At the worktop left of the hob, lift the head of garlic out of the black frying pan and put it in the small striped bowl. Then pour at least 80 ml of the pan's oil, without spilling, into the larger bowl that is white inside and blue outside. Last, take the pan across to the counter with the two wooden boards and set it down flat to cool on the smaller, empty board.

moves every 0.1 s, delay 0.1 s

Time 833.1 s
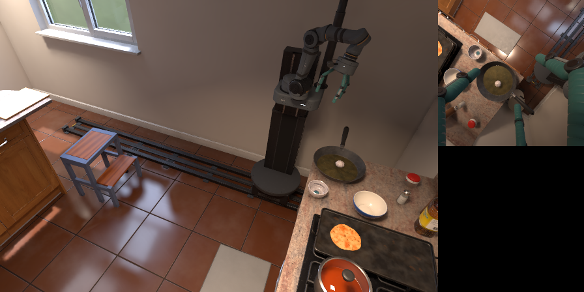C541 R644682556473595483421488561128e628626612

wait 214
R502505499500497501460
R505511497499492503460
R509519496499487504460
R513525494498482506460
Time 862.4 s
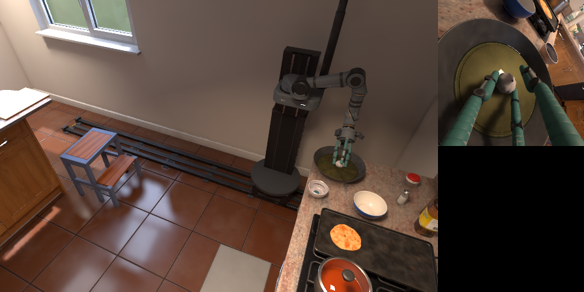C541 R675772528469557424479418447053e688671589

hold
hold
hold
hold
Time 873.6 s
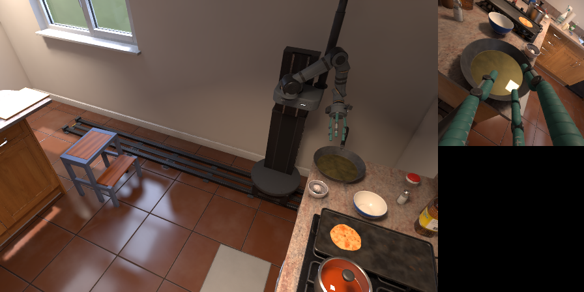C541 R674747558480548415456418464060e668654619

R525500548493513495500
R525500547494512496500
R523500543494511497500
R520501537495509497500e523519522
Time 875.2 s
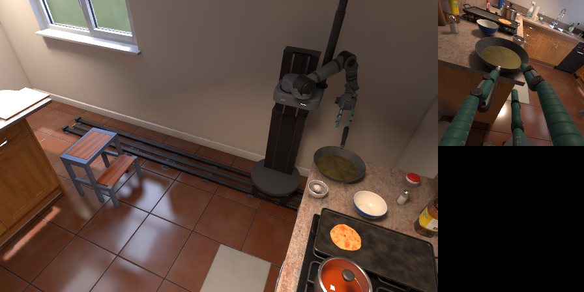C541 R691747590460537416441420492061e691668641

hold
hold
hold
hold
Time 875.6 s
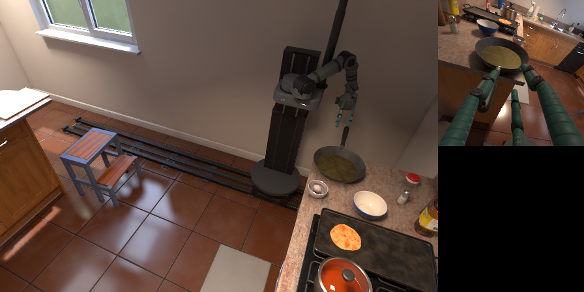C541 R691747590460537416441420492060e691668641

hold
hold
hold
hold
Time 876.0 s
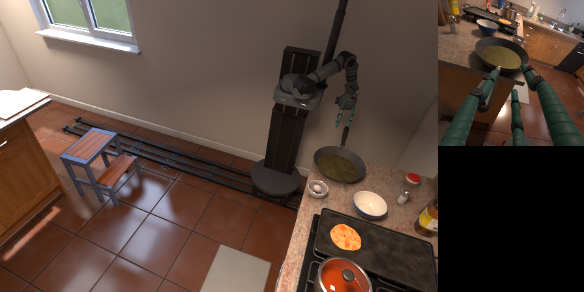C541 R691747590460537416441420492060e691668641

hold
hold
hold
hold
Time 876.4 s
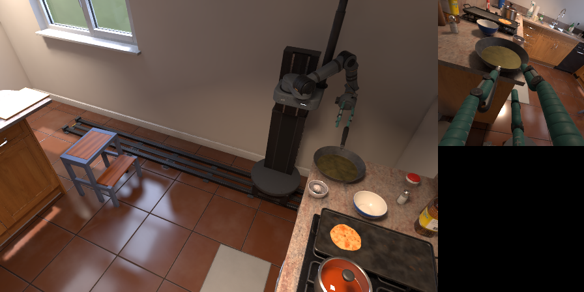C541 R691747590460537416441420492060e691668641

hold
hold
hold
hold
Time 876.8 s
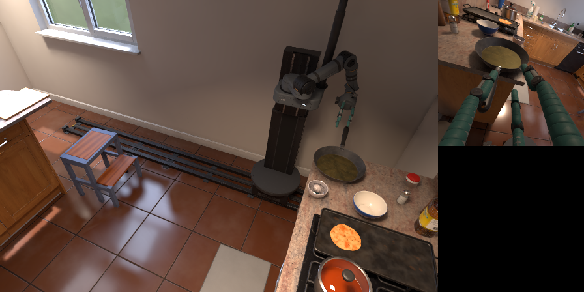C541 R691747590460537416441420492060e691668641

hold
hold
hold
hold
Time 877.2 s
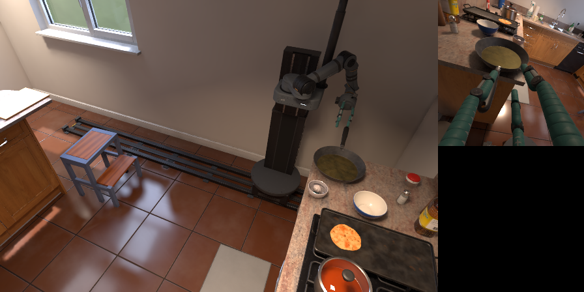C541 R691747590460537416441420492060e691668641

hold
hold
hold
hold
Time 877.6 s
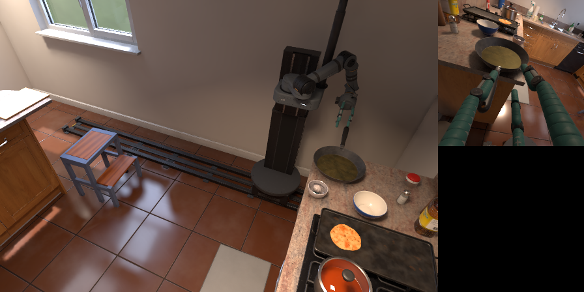C541 R691747590460537416441420492060e691668641

hold
hold
hold
hold
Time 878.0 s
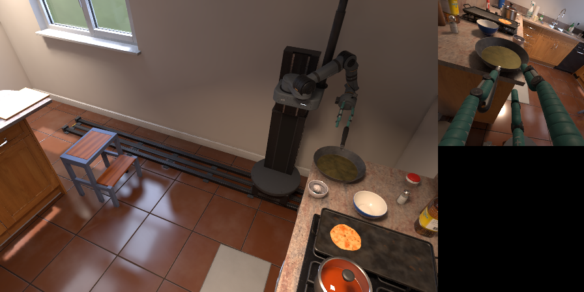C541 R691747590460537416441420492060e691668641

hold
hold
hold
hold
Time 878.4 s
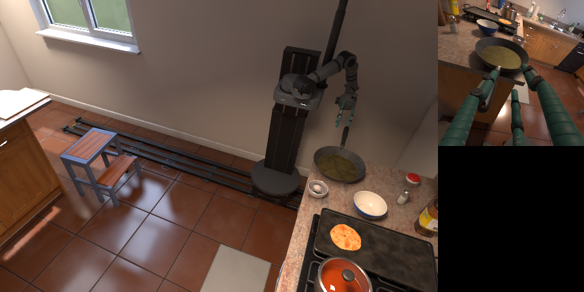C541 R691747590460537416441420492060e691668641

hold
hold
hold
hold
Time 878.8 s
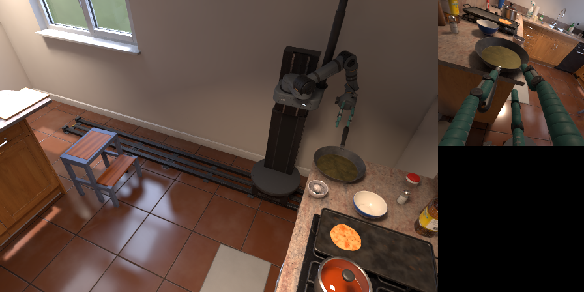C541 R691747590460537416441420492060e691668641

hold
hold
hold
hold
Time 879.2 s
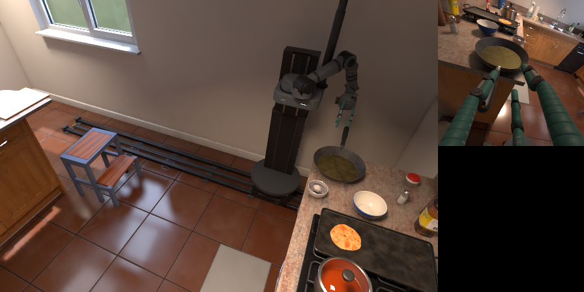C541 R691747590460537416441420492060e691668641

hold
hold
R500501499500500500496
R502504496499500501500
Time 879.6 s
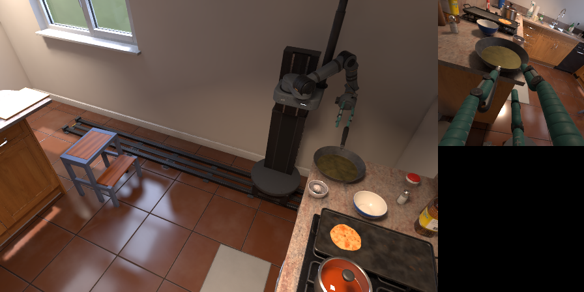C541 R691747590460537416441420492060e691668641

R504509492497500501500
R506516487496500502500
R508522483495499503500
R508525480493499503500
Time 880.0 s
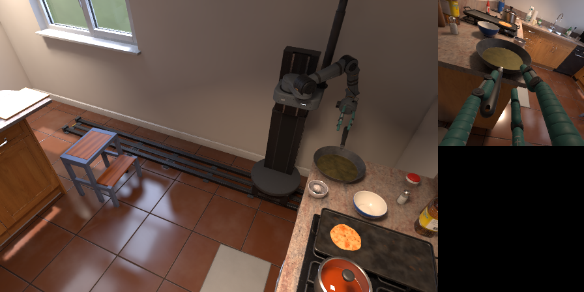C541 R692752585459532415443418496056e695674640

R508526478493500502500
R505523478495500502500
R501518478497499501500
R498513480498499500500
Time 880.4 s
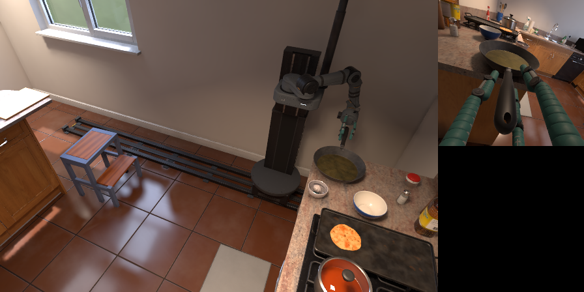C541 R695763575457522412447415505056e704691636

R496509482
R496506485500499500500
R496504489
R497502494
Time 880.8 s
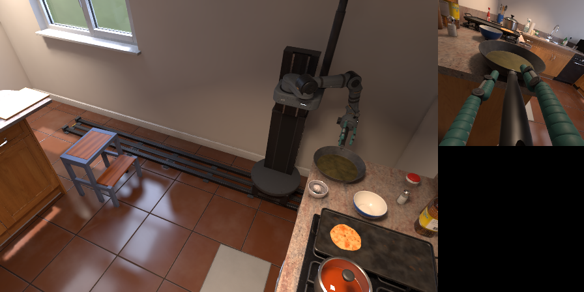C541 R693767568458520412447415506056e704696631

hold
hold
hold
hold
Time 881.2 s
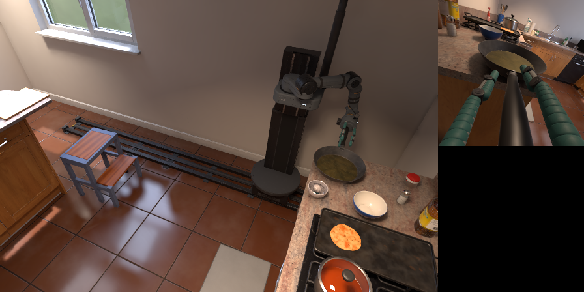C541 R693767567458521412447415505056e704696630

hold
hold
hold
hold
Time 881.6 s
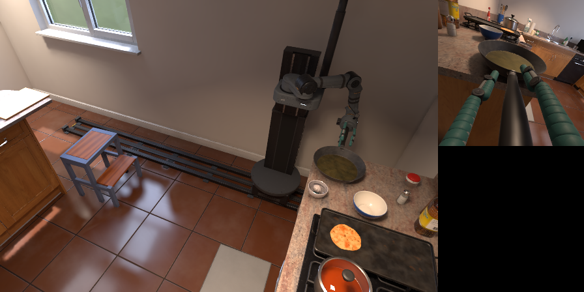C541 R693767567458521412447415505056e704696630

hold
hold
hold
hold
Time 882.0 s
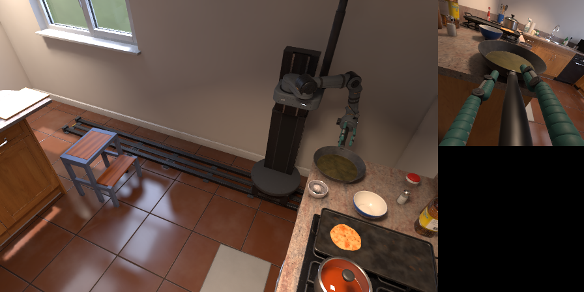C541 R693767567458521412447415505056e704696630

hold
hold
hold
hold
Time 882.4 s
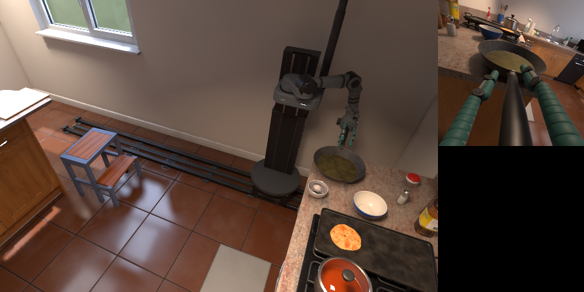C541 R693767567458521412447415505056e704696630

hold
hold
hold
hold
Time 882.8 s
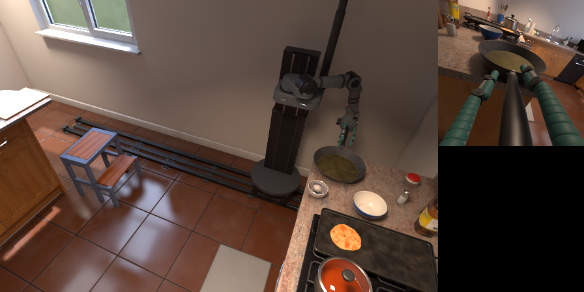C541 R693767567458521412447415505056e704696630

R500500500500500500460
R499501501500500500460
R499501501500500500460e496502500
R500500500500500500460
